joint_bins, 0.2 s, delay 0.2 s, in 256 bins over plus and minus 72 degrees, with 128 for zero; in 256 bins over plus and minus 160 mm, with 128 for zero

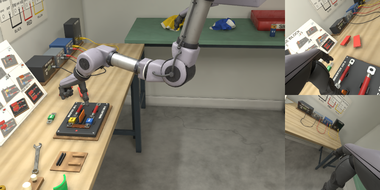R joints -26 60 114 34 -44 31, 408 -474 183, 0 0 -100, 100 0 0, 96, tips 15 -12 123, 26 105 124, 5 106 125, -16 106 122, -40 102 103. L joints 7 8 90 9 -58 -3, 531 319 89, 4 1 -100, -100 4 -4, 96, tips 15 12 123, 26 -104 125, 5 -106 125, -11 -40 66, -27 -38 59. Torso joints 638. Base. Camera -304 1189 704, 46 -76 -46, -86 -50 -3

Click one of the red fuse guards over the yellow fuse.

128 128 128 128 128 128 255 128 128 128 128 128 128 128 128 128 128 128 128 128 128 128 141 129 113 143 117 97 255 128 128 128 128 128 128 128 128 128 128 128 128 128 128 128 128 128 128 128
